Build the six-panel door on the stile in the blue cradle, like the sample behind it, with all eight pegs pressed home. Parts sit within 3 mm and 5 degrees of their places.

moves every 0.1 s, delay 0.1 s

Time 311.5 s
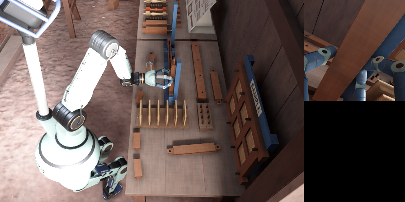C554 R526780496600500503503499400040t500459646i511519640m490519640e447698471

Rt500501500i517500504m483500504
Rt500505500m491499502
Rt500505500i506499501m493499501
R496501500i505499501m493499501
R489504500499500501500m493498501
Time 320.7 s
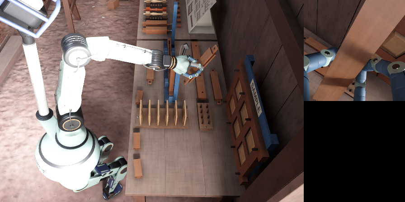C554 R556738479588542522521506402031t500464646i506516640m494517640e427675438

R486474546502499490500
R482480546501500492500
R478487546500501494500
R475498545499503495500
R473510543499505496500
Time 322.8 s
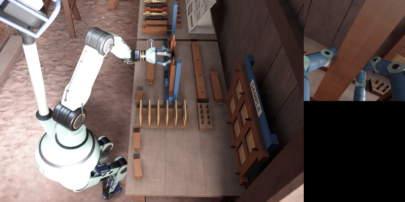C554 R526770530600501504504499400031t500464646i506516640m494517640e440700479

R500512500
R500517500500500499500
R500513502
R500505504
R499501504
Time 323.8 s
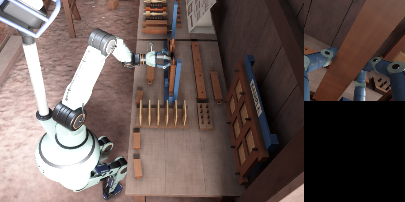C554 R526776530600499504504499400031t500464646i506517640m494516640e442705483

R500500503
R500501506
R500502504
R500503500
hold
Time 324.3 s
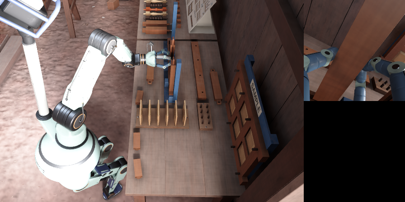C554 R526777530600499504504499400031t500464646i506517640m494517640e443705483

hold
hold
R500505500
R500509500500499500500
R500509500
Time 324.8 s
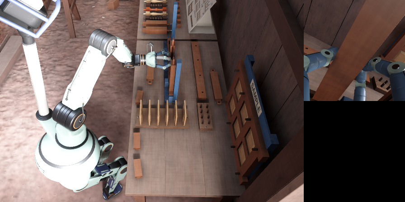C554 R526778530600499504504499400031t500464646i506517640m494517640e443706484

R500506500
R500503500
R500502500
hold
hold
R500500500500500500500
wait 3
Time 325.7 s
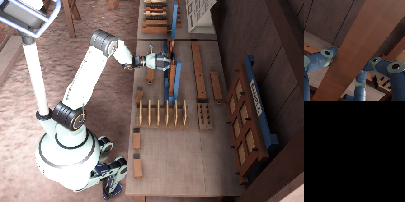C554 R526781530600499505505499400031t500465646i506517640m494517640e444708485

Rt500532486i485483486m514483487
Rt500520494i496490496m503490496
Rt500502499i516502504m484502504
Rt500492501i528508506m472508506
Rt500491501i532510506m468510506
Rt500491501i528510503m472510503
Rt500497500i513500501m488500501
Ri503496500m497496500
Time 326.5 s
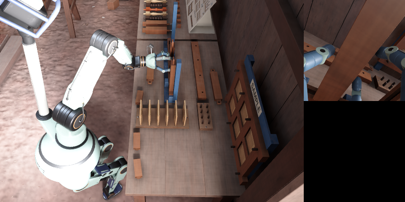C554 R526781530600499505505499400076t500456647i538527647m462527646e444708485

R497501500t500501500i498495500m502495500
R490501500t500501500
R483502500i498499500m502499500
R479501500
R479500500
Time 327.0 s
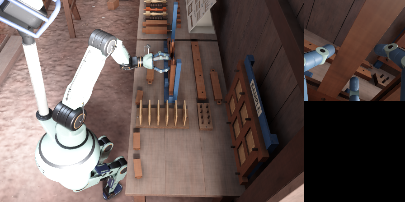C554 R521782530600499505505499400072t500456646i538522647m462522646e442707486

R484499501
R490500500
hold
hold
hold
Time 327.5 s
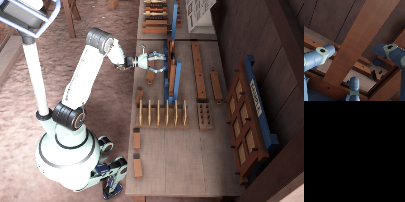C554 R515781530600499505505499400071t500457646i538522647m462522646e439706486

R497501503498497503500t500499500i501501500m499501500
R494502507496494506500
R492503508494491508500
R492504509492489510500
R494505509491487511500
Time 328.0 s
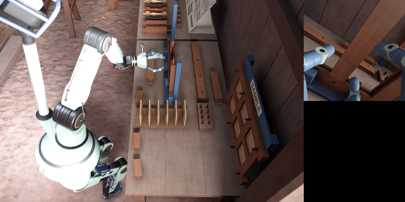C554 R512783533598509515516493401073t500456646i539522647m462522646e437702484

R496505508492487511500
R498506507492487510500
R498506507492487510500
R498505507492486510500
R499506506492486510500
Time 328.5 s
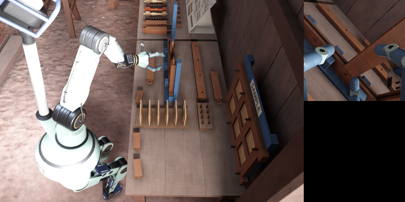C554 R510787538589531535541483410073t500456646i539523647m462523646e436694475

R499506505492486510500
R499505505492486510500
R498504505493486510500
R498504507493486510500
R499504507492486510500
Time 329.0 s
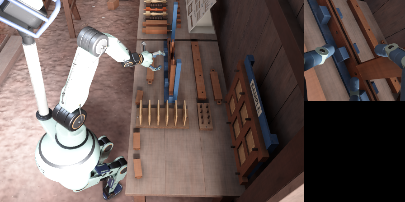C554 R508790542570551550566481427073t500456646i539523647m462523646e437689466

R499504507491486511500
R499505506491487511500
R499504506490488510500
R500504506489489510500
R500504507488489510500
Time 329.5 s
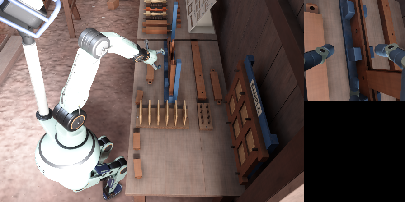C554 R507793545546572553584484448073t500456646i539523647m462523646e439688463

R501504507487490509500
R500503506487491508500
R498503507486490508500
R498502507486490508500
R496502508486491507500
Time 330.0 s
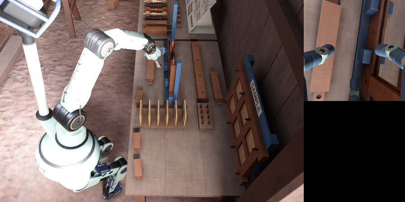C554 R506795548524589539594488469073t500456646i539523647m462523646e443692466

R494502508486491507500
R493501507485491507500
R492500507485491507500
R490502507485491506500
R488505505486492506500
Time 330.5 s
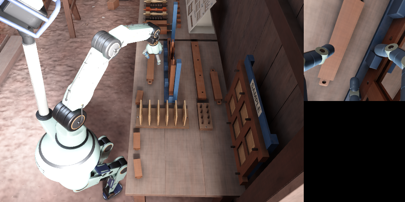C554 R502796552507599516599495488073t500456646i539523647m462523646e448702476

R488512504488493505500
R491519503492495504500
R496521502496498502500
R499517501
R500510500
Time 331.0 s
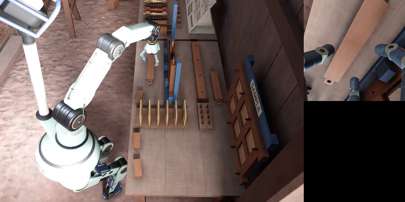C554 R498804553500600500600500497073t500456646i539523647m462523646e450713485

R500503500
hold
hold
R500508498
R501517496499499500500
R502523496
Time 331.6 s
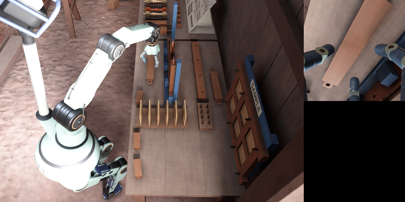C554 R498807552500600500600500497073t500456646i539523647m462523646e451714485

R501524497
R500521498
R500514499
R501507500
R500502500
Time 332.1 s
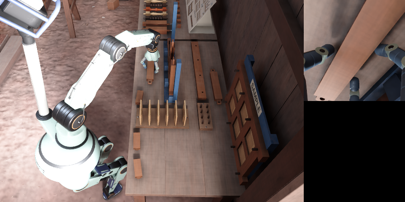C554 R498818551500600499600500498073t500456646i539523647m462523646e453718487

hold
Rt500506500i495497500m505497500
Rt500503500i496498500m503498500
Rt500514497i483490496m517490496
Rt500505500i496497500m504497500
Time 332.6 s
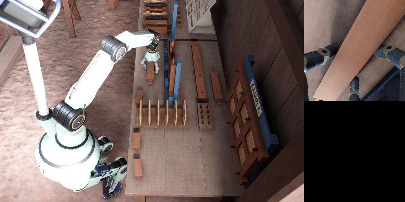C554 R498818551500600499600500498066t500459646i535521647m465521646e453718487

Rt500499501i496498501m503498501
Rt500506499i494495499m506496499
Rt500520494i477486490m522486491
Rt500531487i466479479m534479480
Rt500531487i469480480m531480480
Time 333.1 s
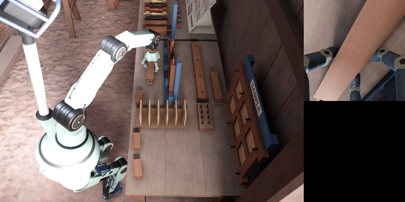C554 R498818551500600499600500498044t500464646i521516644m478516644e453718487

Rt500536484i476478483m525478483
Rt500535485i486477488m514477488
Ri492476491m508476491
Ri493475491m507476491
Ri494475490m506475490
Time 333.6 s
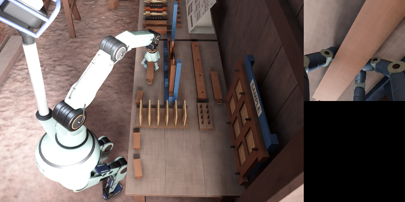C554 R498818551500600499600500498031t500464646i506516640m493516640e453718487

hold
R500497500t500535484i495474489m505474489
R500487500i496474490m504474490
R501477501501501500500
R505471504507502498500t500536484i498473491m502474491
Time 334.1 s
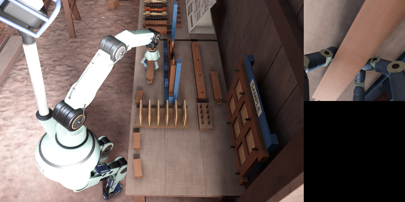C554 R498815551500600499600500498031t500463646i507515641m493515641e452718487

R510473506513504496500
R512480507516505495500i499473491m501473491
R512486508516506495500
R511489508516506494500i501472491m499472491
R510489507516507494500
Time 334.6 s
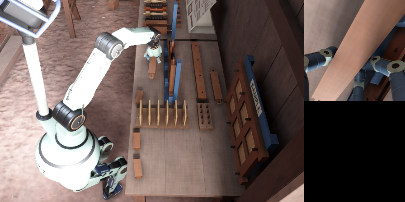C554 R504804556509597524599494488031t500463646i507515641m493515641e450707479

R509489506515507494500t500537483i502472492m498472492
R509488506515507493500
R508487505515508493500
R508487505515509493500
R507487506514509493500
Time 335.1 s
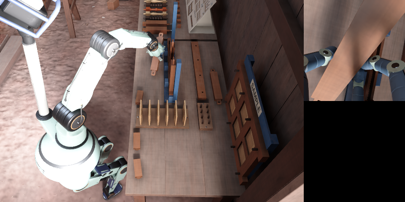C554 R509797560525584548595487472031t500462646i508514641m492514641e447699473

R506486507513510493500
R506486507513510493500
R506486509513510493500
R507485511511511492500
R509484512511512491500
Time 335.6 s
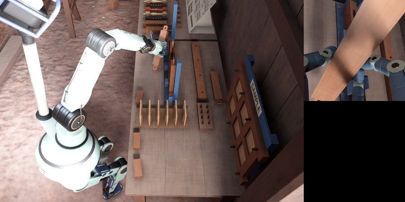C554 R514789565546566560586485451031t500462646i508514641m492514641e444695471

R510484513510513491500
R511483515509514491500
R511482516508514491500
R511482514508514492500
R510483511508514492500
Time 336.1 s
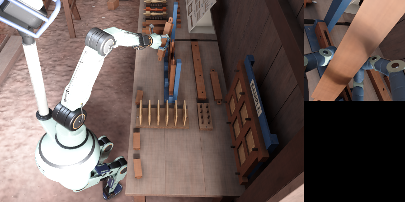C554 R520780572570546554568482428031t500462646i508514641m492514641e442698476

R508485509507515492500t500539482i503473492m498473492
R507486505506515492500
R507487501506515492500
R506487497507516492500
R504488493507515492500
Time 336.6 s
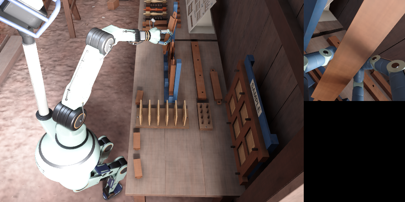C554 R526771574588529537542485411031t500462646i508514641m491514641e440704484

R502488490507514492500
R502488488507515491500
R500491487507514490500
R498494487507513490500
R498501488507510491500
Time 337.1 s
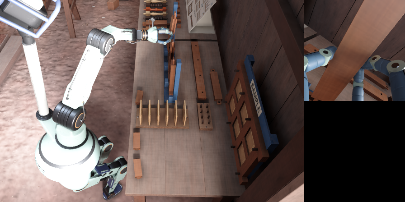C554 R527765568598510514515493401031t500462646i508514641m491514641e438710490

R498509490506508492500
R499515495
R499515499i503473493
R500508499
hold
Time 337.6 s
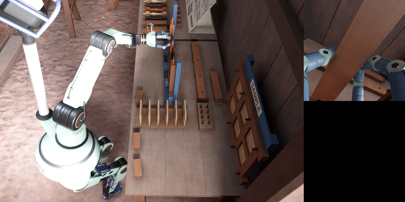C554 R526770564600501505505498400031t500462646i508514641m491514641e439717495

R500500500
hold
R500500500
R500501499500500499500
R499502498t500539481m497473493
R499502498
R500503499
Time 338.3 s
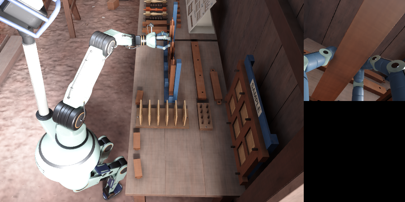C554 R526771564600500505505498400031t500462646i508514641m491514641e439718495

R500510500
R500517500
R500513502
R500506504
R500501504
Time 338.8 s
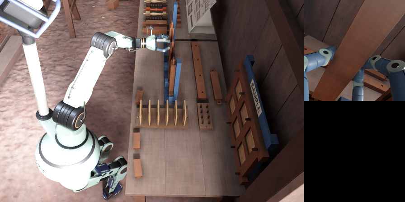C554 R526776564600500505505498400031t500462646i508514642m491514642e440721497

R500500502500500500500
R499500497
R499501494500500500500
R500501494
hold
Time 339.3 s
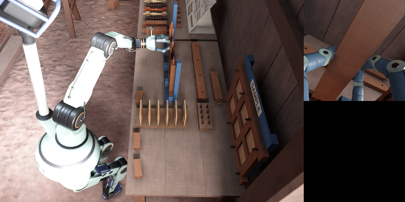C554 R526776563600500505505498400031t500462646i508514642m491514642e440721497

R501500502i504473493m499474492
R500501506
R500502504
R500503501
hold
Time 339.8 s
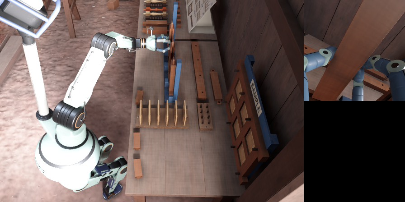C554 R526777564600500504504498400031t500462646i508514642m491514642e440722498

R500501500
hold
hold
R499505499501500500500
R499509499501501500500
R499509499
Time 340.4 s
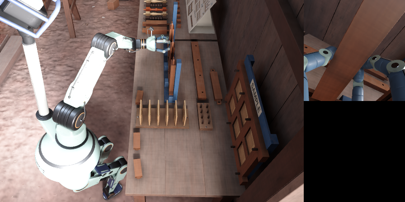C554 R526778564600500505505498400031t500462646i508514642m491514642e440723498

R500507500
R500503500
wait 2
Rt500521493i500488497m501488496
Rt500499500i499500500m500499500
Rt500498500i502501500m498501500
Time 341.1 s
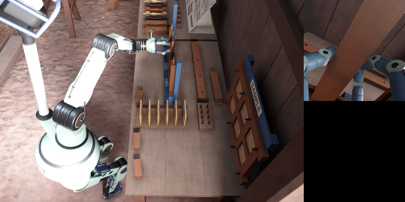C554 R526781563600499504504498400031t500462646i508514642m491514642e440725499

Rt500496500i504502500m496502500
R500501500t500491500i518507502m481508502
Rt500488501i528509504m473511504
Rt500493501i523506504m477506504
Rt500501500
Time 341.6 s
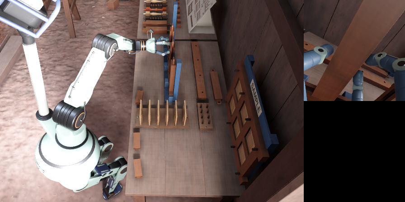C554 R526782563600500504504498400056t500452646i522519644m477520644e440725499

R496500500t500507500i506500501m494499501
R488500500t500507500
R482500501
R478500501
R480499500
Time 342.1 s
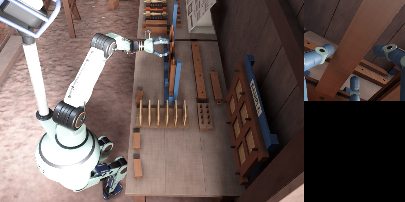C554 R521782564600500504504498400070t500456647i537522646m463522646e438724499

R486500500
R492500500
hold
R499500500
hold
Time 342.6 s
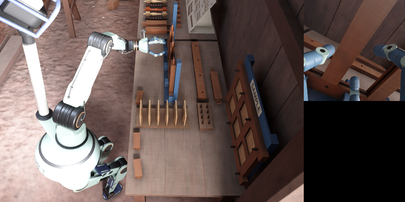C554 R515781564600500504504498400070t500456647i537522646m463522646e435722500

hold
hold
hold
R498488501498499501500t500497500i504502500m496502500
R495474502497498502500t500496500i505502500m495502500
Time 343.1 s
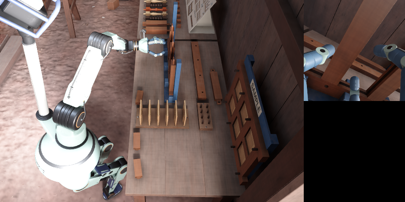C554 R514781564600500504504498400070t500456647i537522646m463522646e435722500

R493460500496496503500t500496500
R493452497494495504500
R495447493493494503500i501501500
R497448489493493502500
R500449484492493501500
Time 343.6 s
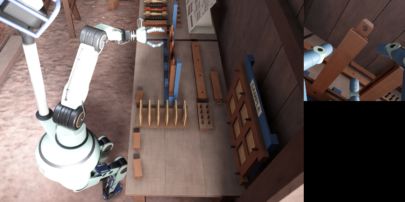C554 R511757562599506513513488402079t500452647i541524646m459524646e431704489

R504451479491492500500
R511455474490491499500
R518461470489490499500
R527470468488490499500
R534479467487489500500
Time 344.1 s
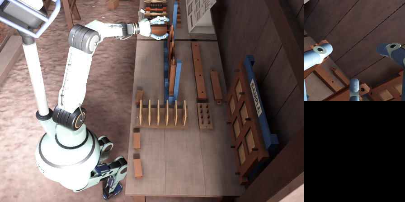C554 R517733550596509528529470409080t500452647i541524646m459524646e428685465

R540490469487488502500
R543498470487488505500
R543505472487489507500
R541509473488490509500
R537511472489491510500
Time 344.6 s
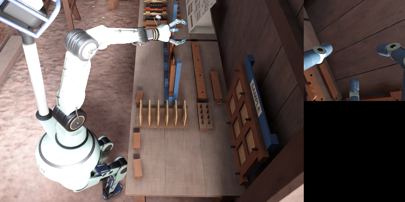C554 R539731534587524544550453427080t500452647i541524646m459524646e430679450

R534511471489491511500
R529512470489491512500
R526513468489491513500
R523515465489492513500
R519516463489492513500
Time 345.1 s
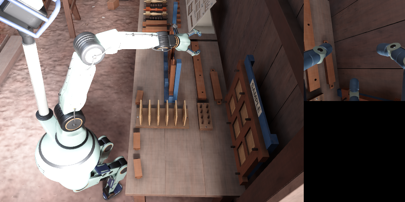C554 R556739517570551549571453448080t500452647i541524646m459524646e437681447

R516516462489492513500
R514516462488493513500
R511517462488494512500
R508518461488494512500
R506519460488494513500
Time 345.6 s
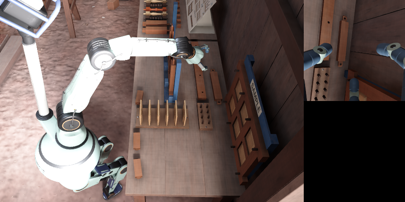C554 R563748496549575544587462467080t500452647i541524646m458524646e449686444

R506520460488494513500
R505521461487494512500
R503522461487495512500
R502523462487495512500
R502525464487495512500
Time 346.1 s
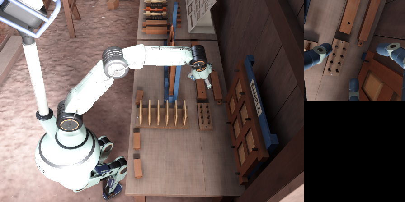C554 R565760474525593528596478485080t500452647i541524646m458524646e462694441

R503527466486495512500
R502528470486494511500
R502527475488495509500
R502524481490496508500
R501519487492496506500
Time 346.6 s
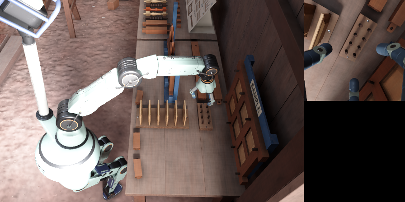C554 R565774457505600507600496498080t500452647i541524646m458524646e475708440

R501513493494497503500
R500506497497499501500
hold
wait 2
B501501500
B504504500
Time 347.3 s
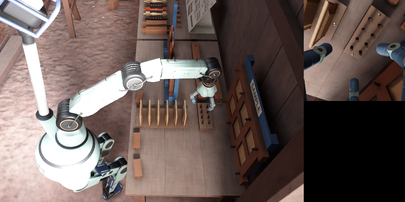C554 R565779454500600500600500501080t500452647i541524646m458524646e479714440

B508508500
B513513500
B518517500
B522521500
B524525500
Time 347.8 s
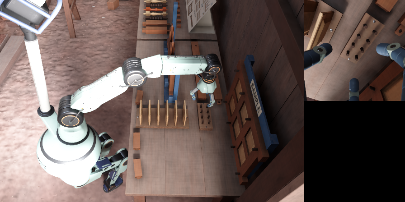C554 R566779461500600500600500501080t500452647i541524646m458524646e480714448

B527528500
B531531500
B534533500
B535534500
B537536500
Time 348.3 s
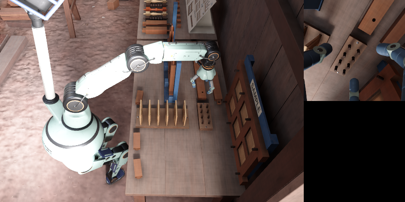C554 R568779484500600500600500501080t500452647i541524646m458524646e482714470

B537537500
B538538500
B538537500
B537537500
B536536500
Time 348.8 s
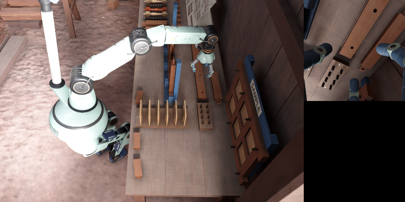C554 R571779512500600500600500501080t500452647i541524646m458524646e485714498

B534534500
B532532500
B529529500
B526526500
B522522500
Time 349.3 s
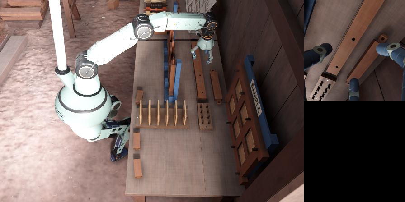C554 R573779538500600500600500501080t500452647i541524646m458524646e487714524

B519519500
B515515500
B511510500
B506506500
hold
